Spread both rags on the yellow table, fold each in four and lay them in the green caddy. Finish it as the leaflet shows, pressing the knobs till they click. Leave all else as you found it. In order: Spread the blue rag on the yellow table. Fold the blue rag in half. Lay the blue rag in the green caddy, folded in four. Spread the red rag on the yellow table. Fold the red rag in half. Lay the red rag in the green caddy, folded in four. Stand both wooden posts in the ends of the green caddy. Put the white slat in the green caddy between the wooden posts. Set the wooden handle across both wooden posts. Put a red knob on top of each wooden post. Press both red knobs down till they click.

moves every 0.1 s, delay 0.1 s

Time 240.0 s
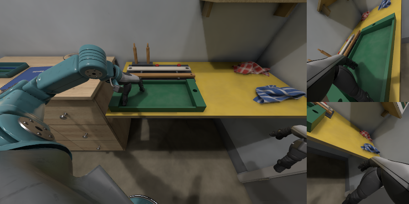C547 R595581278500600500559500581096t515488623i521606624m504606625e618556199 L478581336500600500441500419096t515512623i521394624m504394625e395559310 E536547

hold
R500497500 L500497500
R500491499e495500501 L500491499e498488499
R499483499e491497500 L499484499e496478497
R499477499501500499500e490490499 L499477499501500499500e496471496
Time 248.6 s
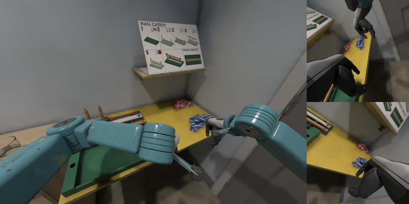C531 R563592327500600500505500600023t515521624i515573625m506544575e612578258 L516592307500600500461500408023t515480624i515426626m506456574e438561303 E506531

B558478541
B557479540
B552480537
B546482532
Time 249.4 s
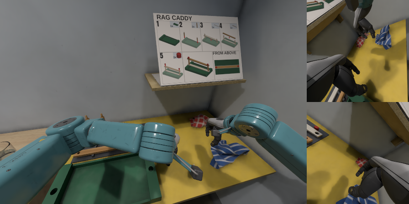C531 R563592327500600500505500600023t515521624i515573625m506544575e612577261 L516592307500600499461500408023t515480624i515426626m506456574e438561304 E506531

hold
hold
hold
hold
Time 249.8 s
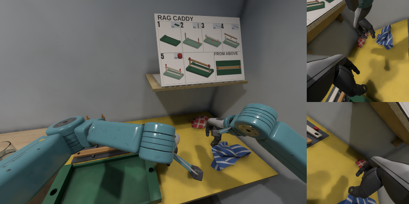C531 R563592327500600500505500600023t515521624i515573625m506544575e613578263 L516592307500600500461500408023t515480624i515426626m506456574e438561305 E506531

E499502
E493518
E483545
E474570
E471577
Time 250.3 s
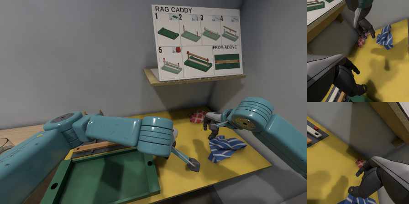C533 R561591329500600500504500600023t515521624i515573625m506544575e612577265 L515591308500600500463500407023t515480624i515426626m506456574e437560304 E505533

E476562
hold
hold
hold
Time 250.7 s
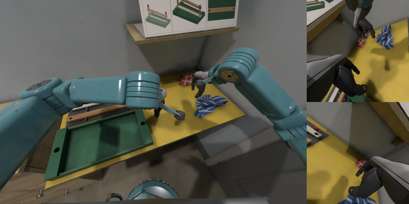C551 R549585339500600500492500600023t515521624i515573625m506544575e607570281 L505585312500600500474500403023t515480624i515426626m506456574e428554299 E498551

hold
hold
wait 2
R502502499500497500500t500502500i500499500
R504505497500494500500t501509499i501492499m500500498
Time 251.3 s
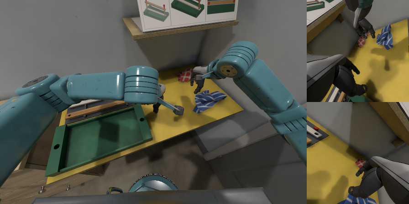C552 R548585339500600500491500600023t515521624i515573625m506544575e607570282 L505585313500600500475500403023t515480624i515426626m506456574e428554299 E498552

R506510494500490500500t500502500i500498500m500500499
R509513493500486500500t500508499i500493499
R510515492500483500500t499498500i499502500m500500501
R511515491500482500500
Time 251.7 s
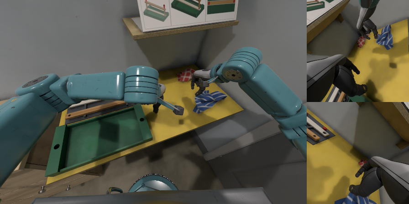C552 R550588337500600500480500598016t516525624i516569625m506544573e612570277 L505585313500600500475500403023t515480624i515426626m506456574e428554299 E498552

R511516491500483501500
R511516492500483501500
R511516491499482500500
R511515491500482500500
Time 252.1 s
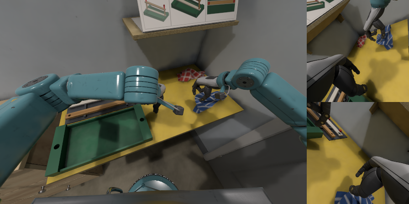C552 R555594334500600500456500590018t515524624i515570625m506544574e620569267 L505585313500600500475500403023t515480624i515426626m506456574e428554299 E498552

R511516491500483500500
R511516492500483500500
R510515492500483500500
R510514492500484500500
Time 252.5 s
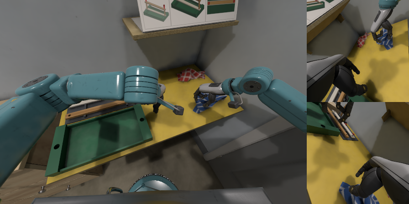C552 R560602330500600500432500573018t515524624i515570625m506544574e624567260 L505585313500600500475500403023t515480624i515426626m506456574e427554299 E498552

R508511494500488500500
R505507496500492500500
R502504498
hold
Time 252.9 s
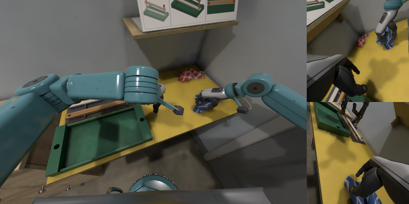C552 R563606327500600500419500559018t515524624i515570625m506544574e626565257 L505585313500600500475500403023t515480624i515426626m506456574e427554299 E498552

R500500500
hold
R500501500
R500507500500499500500
R500515500
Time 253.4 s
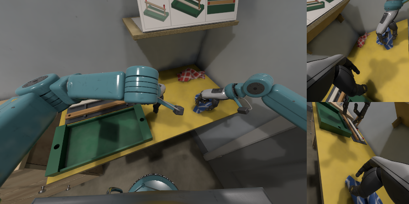C552 R563607327500600500419500558018t515524624i515570625m506544574e626565257 L505585313500600500475500403023t515480624i515426626m506456574e428554299 E498552

R500521500
R500524500
R500519500
R500512500
